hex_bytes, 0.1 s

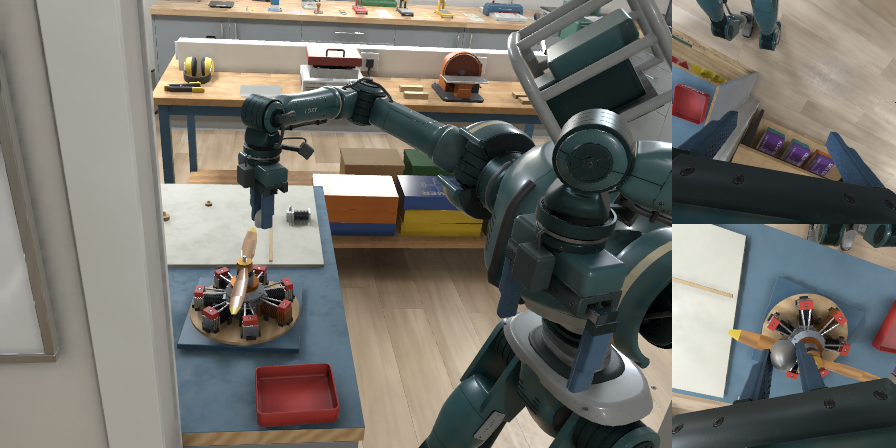R -110 558 1049, -1 100 -1, 57 0 -82, 29. L 234 392 501, 0 100 0, 34 0 -94, 110. Base. Camera 743, 3 47 88, 100 -6 0

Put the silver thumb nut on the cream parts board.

90772F86380F7FD8ADFFF800800800800800800000800800800
